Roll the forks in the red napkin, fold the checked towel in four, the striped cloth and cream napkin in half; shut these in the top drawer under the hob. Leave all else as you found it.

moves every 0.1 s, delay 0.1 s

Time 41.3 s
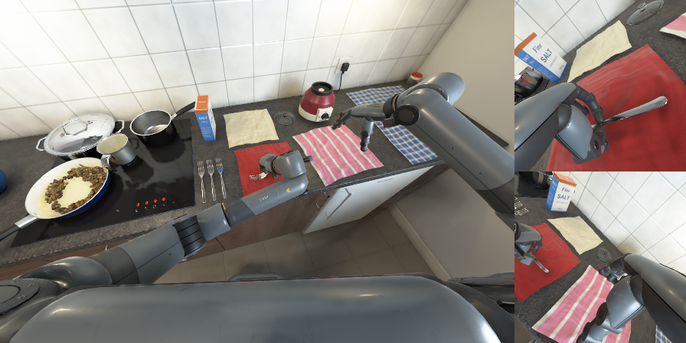C555 R576600355500600500454500589096t517487622i529606623m506607625r482607621e622573253 L514653352500600500554500416000t518464607i525447609m506456565r487458558e455609277 E498555

L499505499
L499503499
L500501500
hold
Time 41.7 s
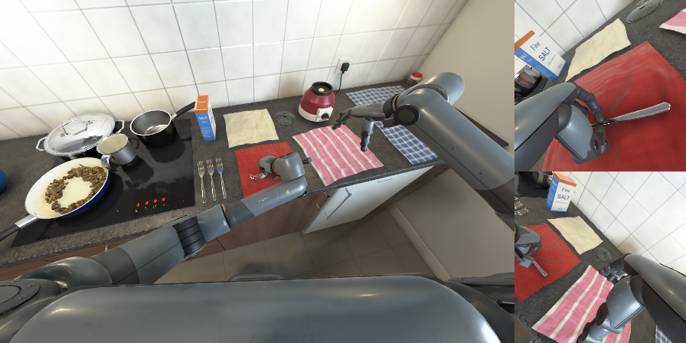C555 R576600355500600500454500589096t517487622i529606623m506607625r482607621e622573253 L514655352500600500554500416000t518464607i525447609m506456565r487458558e455610277 E498555

hold
Lt501496498
Lt500498499i500502499
Lt501500500i500501500
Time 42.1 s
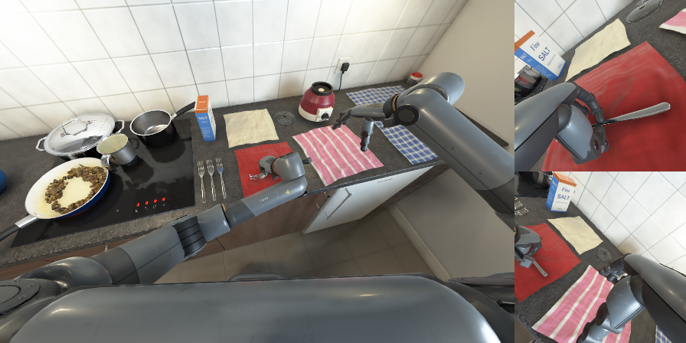C555 R576600355500600500454500589096t517487622i529606623m506607625r482607621e622573253 L514655352500600500554500416000t518464607i525447609m506456565r487458558e455610277 E498555

Lt500501500i500499500
Lt500502500i500498500
Lt500502500i500497500
Lt500503500i500497500
